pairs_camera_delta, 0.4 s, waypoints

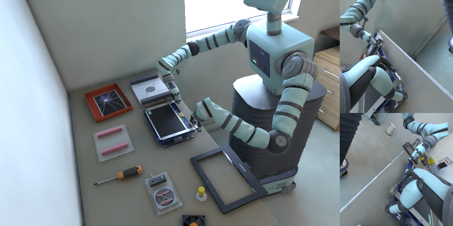R 33 -61 1278, 7 80 59, 39 52 -76, 22, tips 14 15 91, 14 63 92, 5 36 62. L 121 68 1111, -2 80 60, 36 56 -75, 23, tips 13 -15 90, 13 -64 91, 5 -37 62. Base. Camera 797, -8 -77 -64

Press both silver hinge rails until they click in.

R: position x=-9 y=-9 z=-10 rotation rx=+0.3 ry=+6.0 rz=+3.7 grip=+1 thumb thumb_x=+0 thumb_y=+0 thumb_z=+0 index index_x=+0 index_y=+0 index_z=+0 middle middle_x=+0 middle_y=+0 middle_z=-1 | L: position x=-9 y=-8 z=-12 rotation rx=+0.8 ry=-5.1 rz=-5.1 thumb thumb_x=+0 thumb_y=+1 thumb_z=+0 index index_x=+0 index_y=+0 index_z=+0 middle middle_x=+0 middle_y=+0 middle_z=+0 | base forward=+0 left=+0 turn_left=+0.0
